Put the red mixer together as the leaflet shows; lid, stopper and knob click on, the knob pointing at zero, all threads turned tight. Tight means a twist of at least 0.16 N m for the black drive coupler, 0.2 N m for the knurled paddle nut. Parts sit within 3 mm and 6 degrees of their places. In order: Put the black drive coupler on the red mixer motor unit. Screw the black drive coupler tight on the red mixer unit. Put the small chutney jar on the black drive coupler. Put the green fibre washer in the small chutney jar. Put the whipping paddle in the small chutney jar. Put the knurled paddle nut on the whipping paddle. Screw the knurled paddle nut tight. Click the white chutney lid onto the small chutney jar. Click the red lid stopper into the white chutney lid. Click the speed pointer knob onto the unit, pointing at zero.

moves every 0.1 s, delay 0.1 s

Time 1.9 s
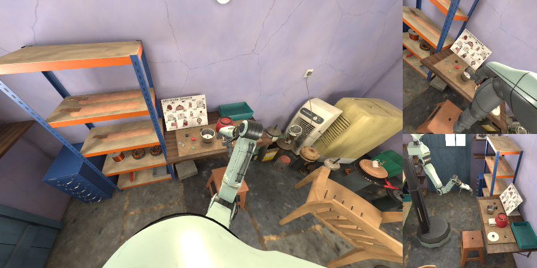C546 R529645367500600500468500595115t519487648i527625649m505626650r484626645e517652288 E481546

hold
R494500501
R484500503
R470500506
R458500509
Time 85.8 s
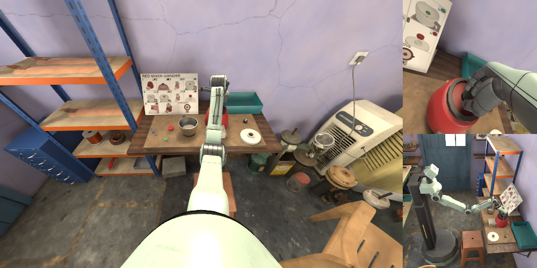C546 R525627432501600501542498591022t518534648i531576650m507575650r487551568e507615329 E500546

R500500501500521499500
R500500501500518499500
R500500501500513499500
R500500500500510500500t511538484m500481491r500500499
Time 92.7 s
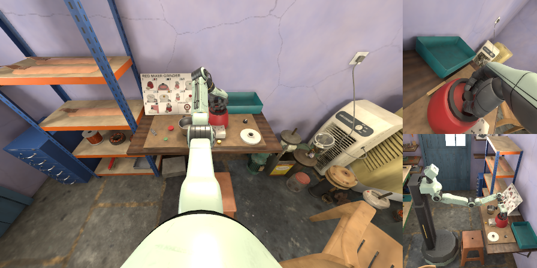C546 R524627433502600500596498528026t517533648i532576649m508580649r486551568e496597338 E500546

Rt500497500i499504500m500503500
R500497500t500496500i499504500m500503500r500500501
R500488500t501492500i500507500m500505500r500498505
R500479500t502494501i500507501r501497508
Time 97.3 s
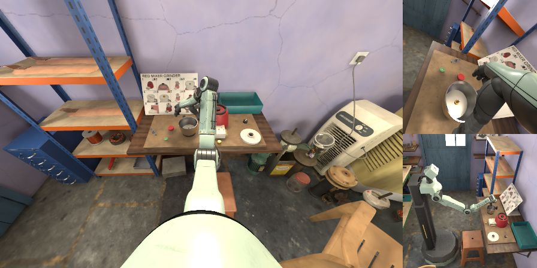C546 R477630407501600500410500544115t520474639i527639641m505638642r484639637e502620326 E500546

hold
hold
R500500500500500500500
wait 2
R499508500
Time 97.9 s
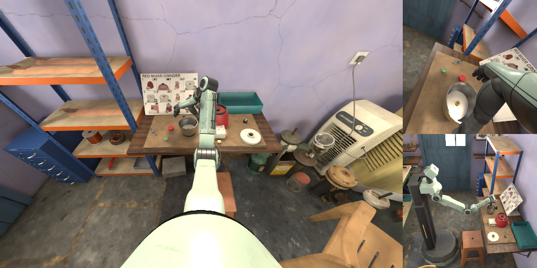C546 R476630407500600500409500542115t520474639i527639641m505638642r484639637e502620327 E500546

R499516500
R500518500
R500516500
R500512500
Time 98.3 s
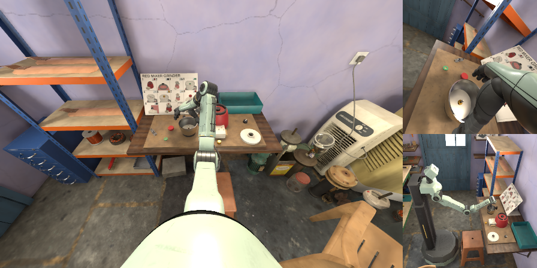C546 R476636407500600500409500542115t520474639i527639641m505638642r484639637e501622325 E500546

R500508499
R500504499
R500501500
hold
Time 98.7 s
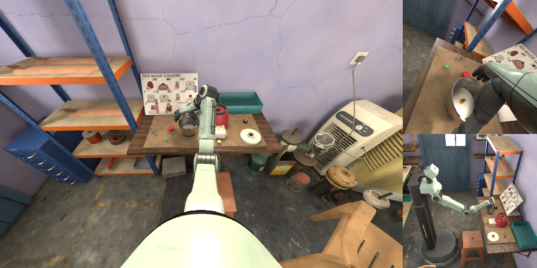C546 R476640407500600500409500542115t520474639i527639641m505638642r484639637e501624324 E500546

hold
R500500500
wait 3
R500499500t500501501i500496502m500498501r500499501
Rt500504503i500492504m500495503r500495504
Rt500508505i500489506m500492505r500492505
Rt500510506i500489506m500490506r500489506
Rt500509505i500489505m500489505r500489505
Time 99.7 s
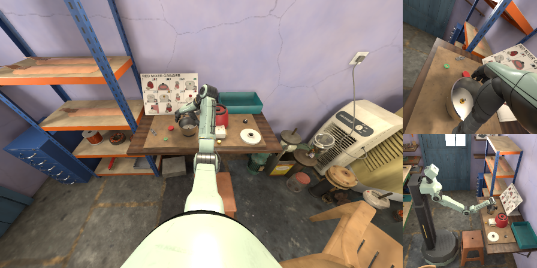C546 R476640407500600500409500542115t519477642i527631645m505634645r484635641e501624324 E500546

Rt500507504i500489503m500489503r500489503
Rt500507503i500501500m500489501r500490501
Rt500502500i500498500m500499500r500494500
Rt501517504i499490502m500497500r500497500
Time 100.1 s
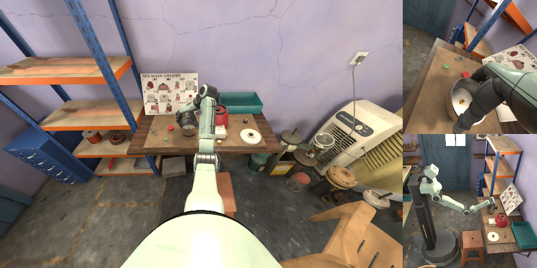C546 R476639407500600500409500542115t519485647i528623649m505622650r484621645e501624324 E500546

Rt501532505i499477504m500491501
Rt501545504i499472504m500487501
Ri499473504
R502500500t502545504i499474504m501490501
R502494500i499474504
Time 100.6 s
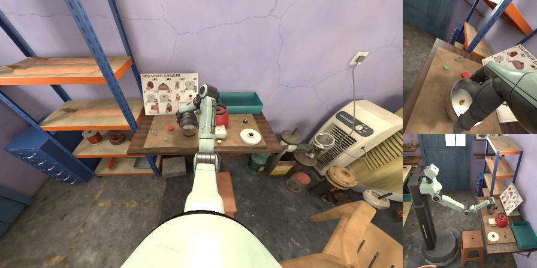C546 R475639407500600500409499542115t519487647i528622650m505621650r484618645e501624324 E500546

R501488500i498474504
R500487500
R500491499i498479502m500488500
R499498500t501526499i500490497m500490499r500499500
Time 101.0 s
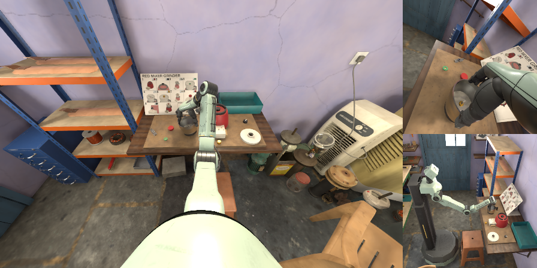C546 R476635407500600500409500542076t520512652i526601654m506614651r484618645e501622326 E500546

Rt498493499i501500497m499487501r500478502
Rt498499496i501492495m500479499r500468501
Rt499493496i501498497r500476499
Rt500495497i500501499m500494499r500494498
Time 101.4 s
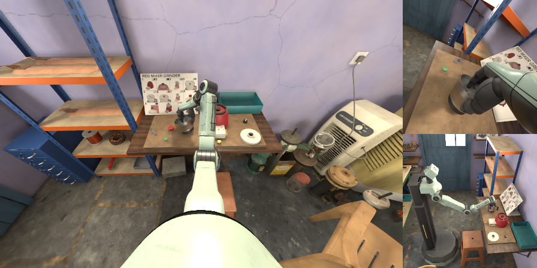C546 R476634407500600500409500542049t519526650i527590651m505598651r484598647e501621326 E500546

Rt500489499i500508500m500504500r500506499
Rt500486500i500510500m500509500r500510500
Rt500484500i500511500m500511500r500510500
Rt500483499i500511500m500511500r500511500
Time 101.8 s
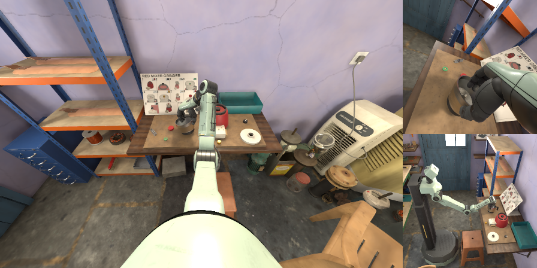C546 R476634407500600500409500542060t519516648i527594650m505594650r484595645e501621326 E500546

Rt500484499i500511500m500511500r500511500
Rt500485499i500511500m500511500r500511500
Rt500493501i500511500m500511500r500511500
Rt500501502r500507500
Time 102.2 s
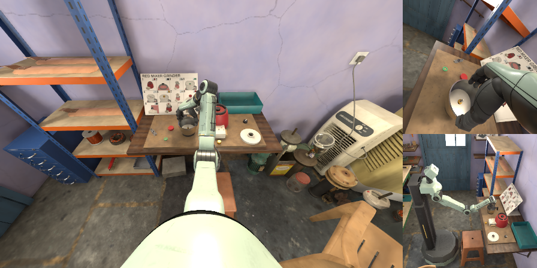C546 R476634407500600500409500542095t519495647i527609650m505609650r484609646e501621326 E500546

Rt500505502
R500499500500498500500t500502501i500503500m500503500r500503500
R500498500500494500500t500496500i500506500m500506500r500506500
R500497501500491500500t500492499m500509500r500509500
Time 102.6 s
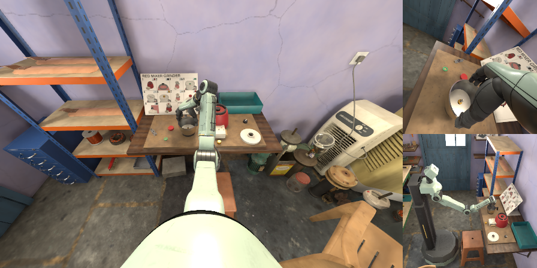C546 R476634407500600500409500541102t519495649i527616650m505616650r484617646e501621326 E500546

R500497501500491500500t500491497i500509497m500511498r500510498
R499497501500491500500t500489495i500510495m500511496r500511496
R499497501500491500500t500489494i500512494m500511494r500511494
R500497500500493500500t498489494i500514492m500510494r500510494
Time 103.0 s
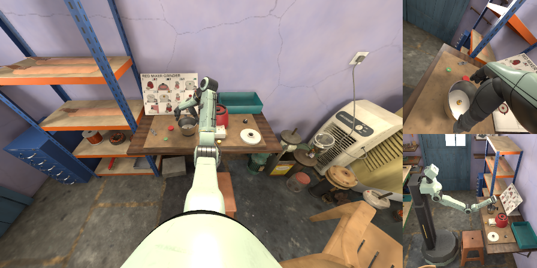C546 R476633407500600500404500527115t519485646i527624649m505629648r484629644e502617329 E500546

R500498500t500493496i500508495r500507496
Ri500507495
Ri500503497
hold
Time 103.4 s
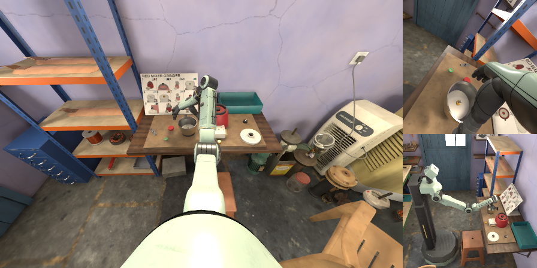C546 R475632407500600500402500521115t519474640i527636643m505638642r484639638e502614330 E500546

Ri500501499
hold
R500505500
R499514500
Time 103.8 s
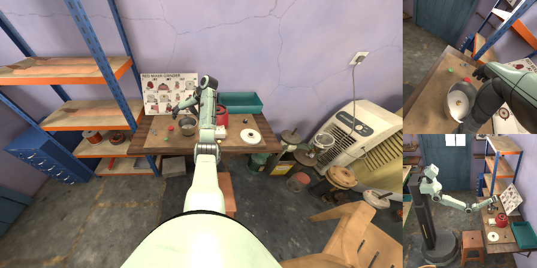C546 R475632407500600500402500522115t519474640i527639641m505638642r484639638e502614330 E500546

R499517500
R500514500
R500509500
R500505499
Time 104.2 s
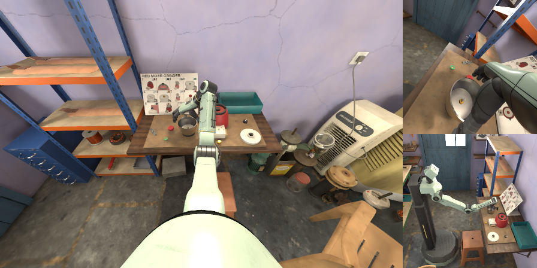C546 R475638407500600500402500522115t519474640i527639641m505638642r484639638e502617328 E500546

hold
R500500500
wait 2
Rt500502501i500498501m500498501r500497502
Rt500506503i500494504m500494504r500494504
Rt500509505i500491506m500491506r500491506
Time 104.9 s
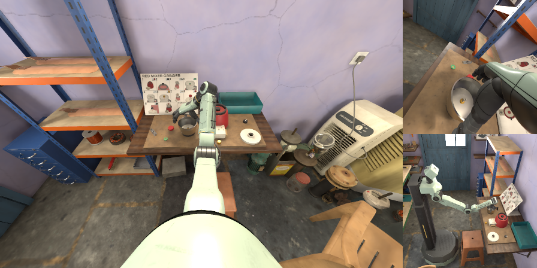C546 R475639407500600500402500522115t519474640i527638641m505638642r484639638e501618328 E500546

Rt500510506i500490506m500490506r500489506
Ri500489505m500489504r500489504
Rt500507503i500489503m500489502r500489501
Rt500508502i500489502m500489500r500495500
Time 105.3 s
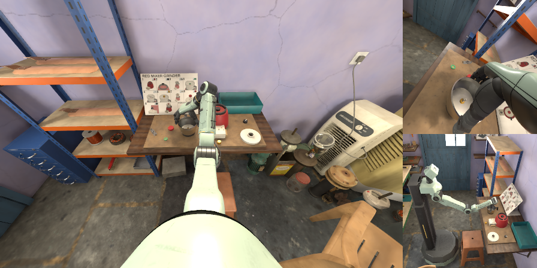C546 R475639407500600500402500522115t519484646i527627648m505626649r484626645e501618328 E500546

Ri500504499m500501500r500496500
Rt501516504i500491503m500497501r500496500
Rt501532505i499481503m500492501
Rt501543504i499470504m500485501
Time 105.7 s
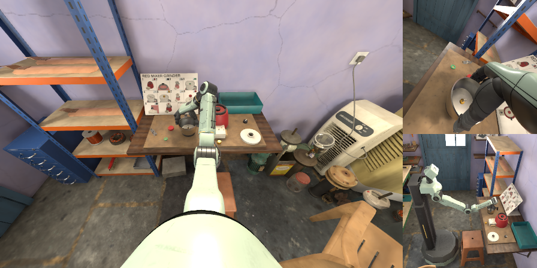C546 R475639407500600500402500522115t520488648i527624649m505624650r484619645e501618328 E500546

Rr500493501
Rt501546503i499471502m501483500
R500496500m501484500
R500493500
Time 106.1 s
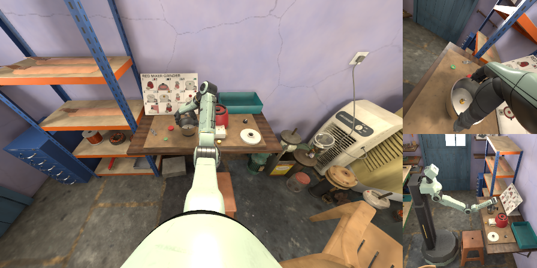C546 R475639407500600500402500522113t520489648i527620650m505622650r483616646e501618328 E500546

R500493500
R500495500
R500496500
Rt499546503r501495500
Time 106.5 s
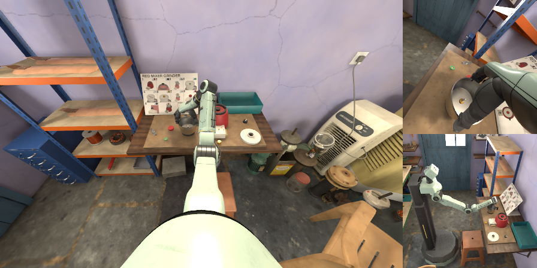C546 R475637407500600500402500522113t520489648i527620649m505621650r483615646e501617328 E500546

hold
hold
R501489500500501500500
R504478502500504500500
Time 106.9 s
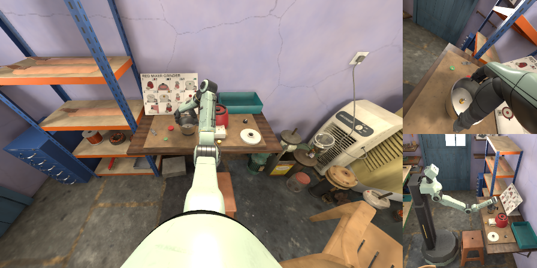C546 R475637407500600500402500522113t520489648i527620649m505621650r484615645e502617328 E500546

R512471506501512500500
R520468510501520500500
R525466512500525500500
R527465514500527500500
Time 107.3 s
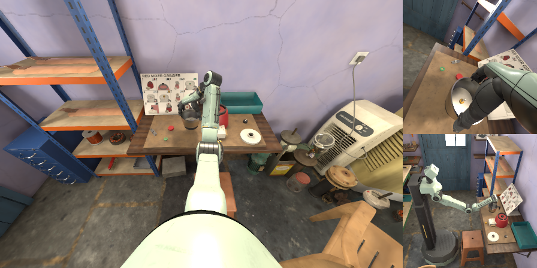C546 R482624411500600500410500543113t520489648i528620649m505621650r484615645e504614330 E500546

R527464515500528500500
R526466514500528500500t498546503i499473502r501494501
R528469515501529500500
R529473516501530499500
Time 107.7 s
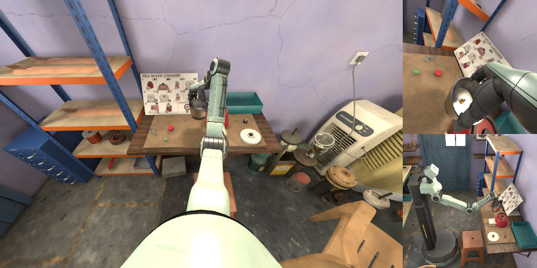C546 R494609417499600499437500578113t520489648i528620649m505621650r484615646e508608332 E500546

R529478516500530499500
R528483515500529499500r501495500
R530488516501530499500
R531491517501532499500
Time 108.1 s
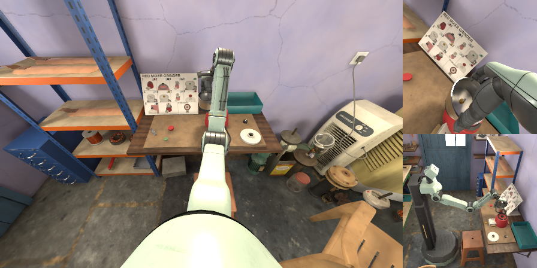C546 R507600424499600499479501598113t519489648i528620649m505621650r484616646e510603334 E500546

R531493517501533499500
R530494516500532498500
R523501513500525498500
R515507508501516499500
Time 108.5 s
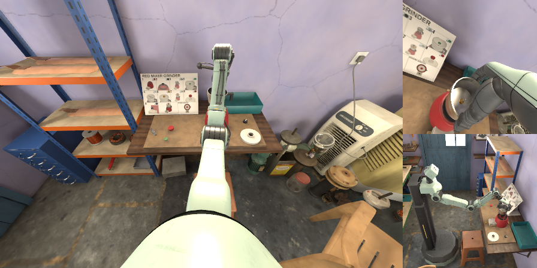C546 R521598431499600499528501596113t519489648i528620649m505622650r484616645e509597337 E500546

R507509504501508499500
R502508501
R499505500
hold
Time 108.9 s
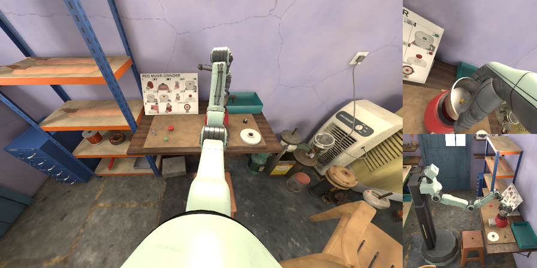C546 R524602433499600500538500592113t519489648i528620649m505622650r484616645e509597336 E500546

hold
R500499499
hold
hold
hold
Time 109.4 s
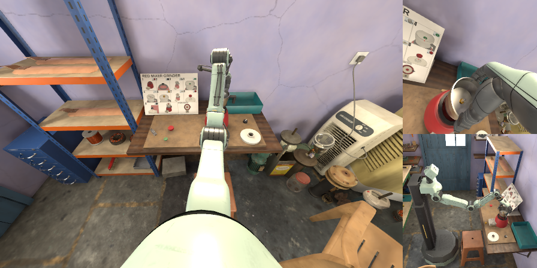C546 R524602433500600500538500593113t519489648i528620649m505622650r484616645e508598336 E500546

hold
hold
R500498499
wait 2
Rt500545504r501494501
hold
R500499500499500499500
R499505500499500498500
R497511499499500497500
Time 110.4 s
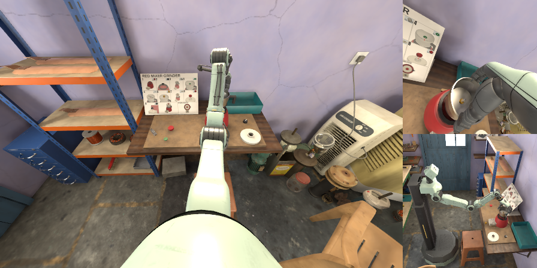C546 R524603433501600499538500593113t519488648i528620649m505621650r484615646e508598336 E500546

R498512499
R499508500499500499500
R500507499
R500506499
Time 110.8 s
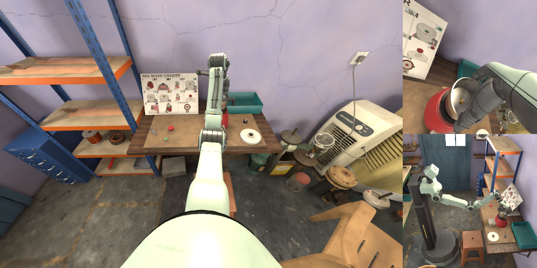C546 R523608433503600498538501593113t519488648i528620649m505621650r484615646e507601336 E500546

R500506500
R500505500
hold
R500500499
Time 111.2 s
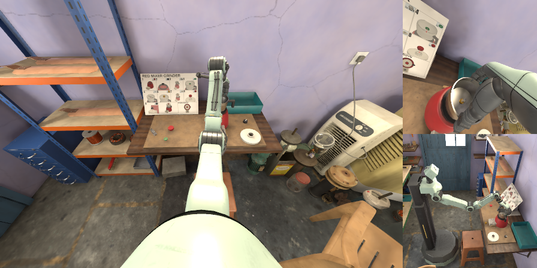C546 R523611433503600498538501593113t519488648i528620649m505621650r484615646e507603335 E500546

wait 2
R500501500t500522504i499487502m500492500r500498500
Rt501500500i500499500m500499500r500499500
Rt500499500i500501500m500501500r500501500
hold
Rt500501500i500501500m500501500r500502500
Rt500499499m500501500r500502500
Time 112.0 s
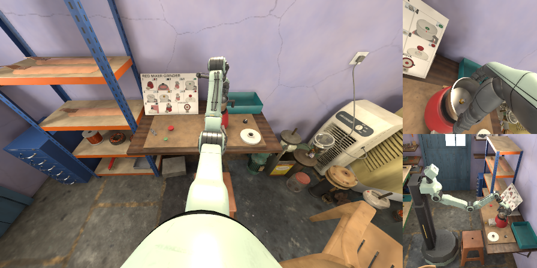C546 R523611433503600498538501593115t520485647i528622649m505623650r484617646e507603335 E500546

Rt499495497i500501501m500504500r500504500
Rt499496497m500504500
Rt500499499i500502500
Rt500502501
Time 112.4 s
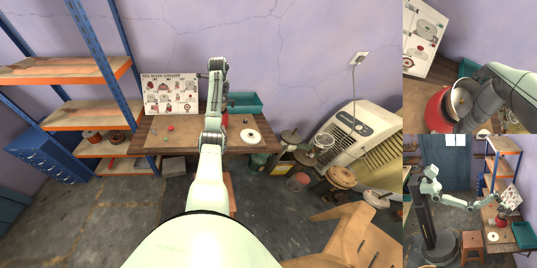C546 R523611433503600498538501593115t519482644i528625649m505627650r484620646e507603335 E500546

R500495499500500501500t500498499i499507497m500505497r500508498
R500486499t500495497i499509494m500507495r500513495
R500479500t501496498i499510494m500506496
R500477500i500504496r500507497
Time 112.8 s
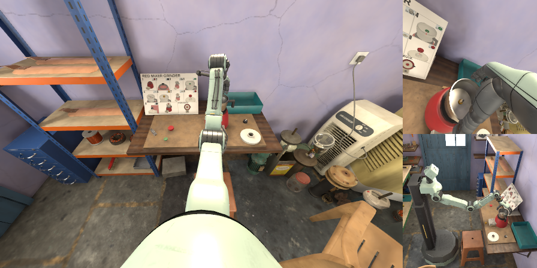C546 R523607433502600498538501593115t519479643i527631646m505632646r484630643e507601335 E500546

R500482500i500501499
R500488500i500499501r500501500
R500495500
R500497500
